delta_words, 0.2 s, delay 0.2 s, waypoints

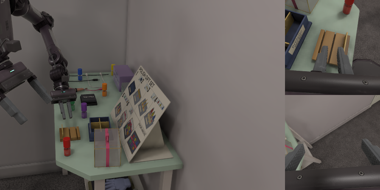R -256 372 694, 66 73 -16, -24 0 -97, 110. L -296 663 1177, 31 68 -66, -91 0 -42, 18. Base. Camera 741, 2 42 91, 100 -6 0

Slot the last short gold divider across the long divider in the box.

R near 1 tipaway 0 L left 23 down 6 near 2 cw 9
